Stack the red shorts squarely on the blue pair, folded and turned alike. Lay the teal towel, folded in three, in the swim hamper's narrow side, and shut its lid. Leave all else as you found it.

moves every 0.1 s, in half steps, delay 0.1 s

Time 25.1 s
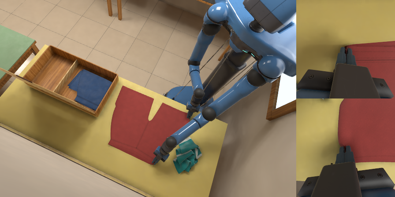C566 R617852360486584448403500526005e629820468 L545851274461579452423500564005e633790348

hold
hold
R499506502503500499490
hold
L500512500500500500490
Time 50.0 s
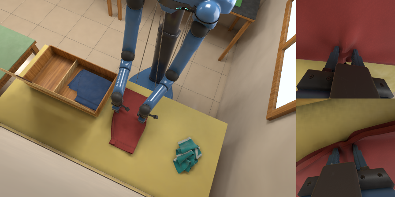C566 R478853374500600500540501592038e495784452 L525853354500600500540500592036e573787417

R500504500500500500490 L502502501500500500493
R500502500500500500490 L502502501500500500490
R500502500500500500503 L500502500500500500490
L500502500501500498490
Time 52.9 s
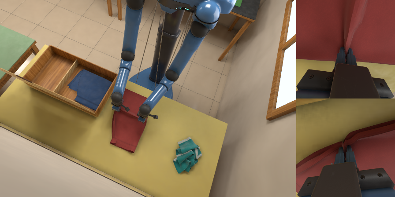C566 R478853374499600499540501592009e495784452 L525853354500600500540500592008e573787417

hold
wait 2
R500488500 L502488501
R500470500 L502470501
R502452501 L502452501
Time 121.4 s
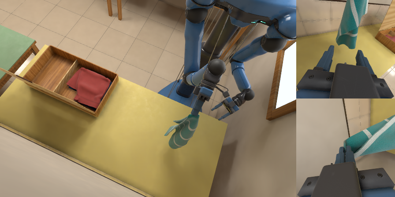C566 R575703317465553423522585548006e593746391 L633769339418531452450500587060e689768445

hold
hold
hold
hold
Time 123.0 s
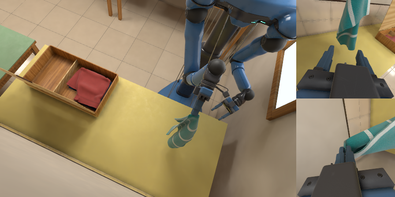C566 R575703317465553423522585548006e593746391 L633769339418531452450500587060e689768445

hold
hold
hold
hold
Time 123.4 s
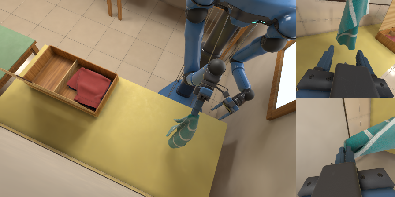C566 R575703317465553423522585548006e593746391 L633769339418531452450500587060e689768445

hold
hold
hold
hold
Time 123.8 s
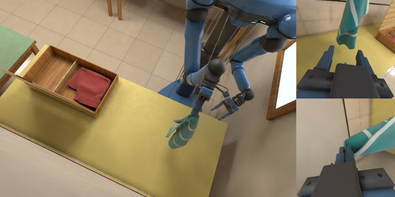C566 R575703317465553423522585548006e593746391 L633769339418531452450500587060e689768445

hold
hold
hold
hold
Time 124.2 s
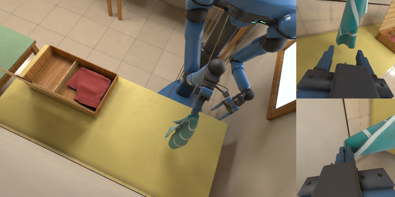C566 R575703317465553423522585548006e593746391 L633769339418531452450500587060e689768445

hold
hold
hold
hold
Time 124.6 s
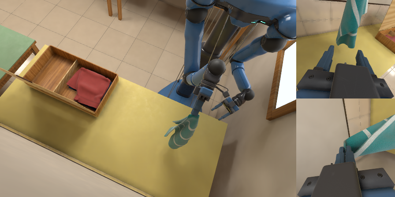C566 R575703317465553423522585548006e593746391 L633769339418531452450500587060e689768445

hold
hold
hold
hold
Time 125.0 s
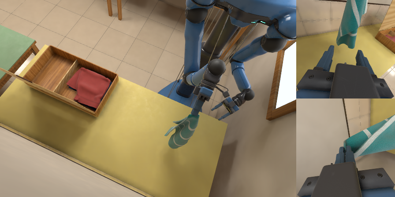C566 R575703317465553423522585548006e593746391 L633769339418531452450500587060e689768445

hold
hold
hold
hold
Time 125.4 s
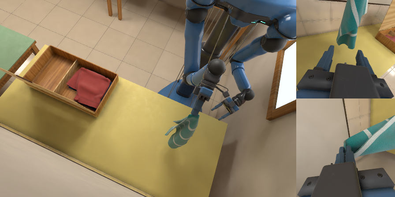C566 R575703317465553423522585548006e593746391 L633769339418531452450500587060e689768445

hold
hold
hold
hold
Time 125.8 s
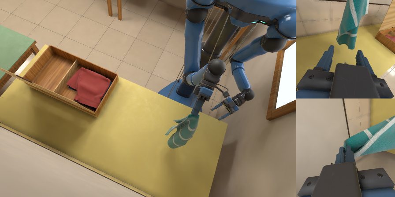C566 R575703317465553423522585548006e593746391 L633769339418531452450500587060e689768445

hold
hold
hold
hold
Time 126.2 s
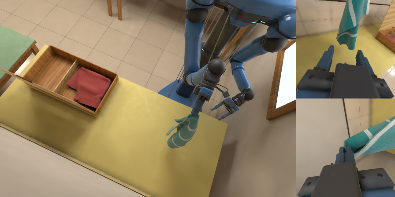C566 R575703317465553423522585548006e593746391 L633769339418531452450500587060e689768445

hold
hold
hold
hold
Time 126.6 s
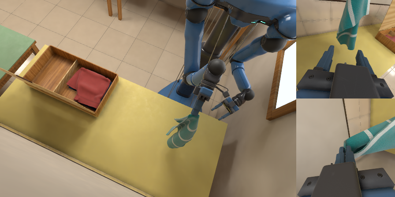C566 R575703317465553423522585548006e593746391 L633769339418531452450500587060e689768445

hold
hold
hold
hold
hold
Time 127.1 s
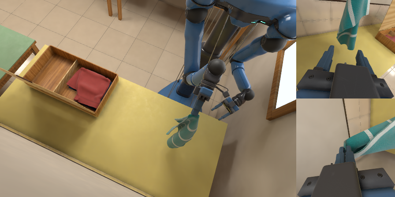C566 R575703317465553423522585548006e593746391 L633769339418531452450500587060e689768445

hold
hold
hold
hold
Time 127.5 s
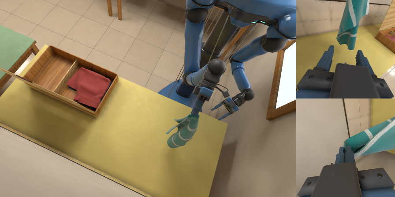C566 R575703317465553423522585548006e593746391 L633769339418531452450500587060e689768445

hold
hold
hold
hold
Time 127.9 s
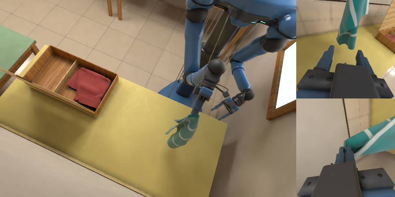C566 R575703317465553423522585548006e593746391 L633769339418531452450500587060e689768445

hold
hold
hold
hold
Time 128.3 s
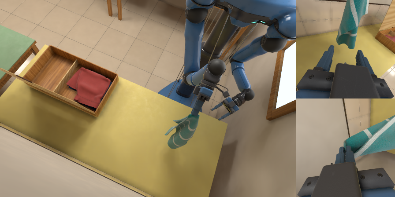C566 R575703317465553423522585548006e593746391 L633769339418531452450500587060e689768445

hold
hold
hold
hold
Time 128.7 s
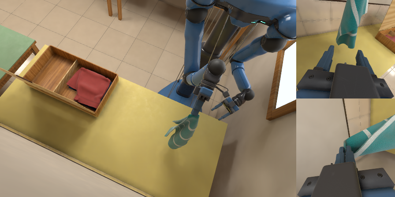C566 R575703317465553423522585548006e593746391 L633769339418531452450500587060e689768445

hold
hold
hold
hold
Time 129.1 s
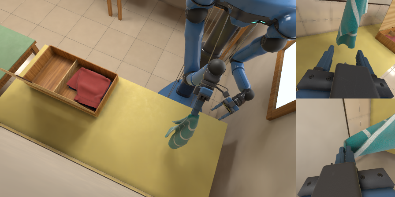C566 R575703317465553423522585548006e593746391 L633769339418531452450500587060e689768445

hold
hold
R496502494501504496500 L494500500
R490506488501508492500 L488502498500498500500
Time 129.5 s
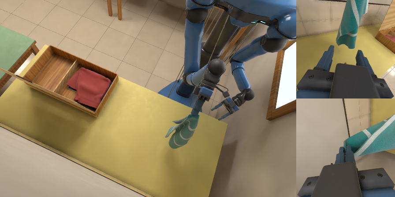C566 R574703317465553423522585548006e593746391 L632769339418531452450500587060e689768445

R483510481500510487500 L483504494
R478512477500510483500 L481504493501496498500
R477512477500512483500 L479504494
R478512477502512484500 L477504494502498501500
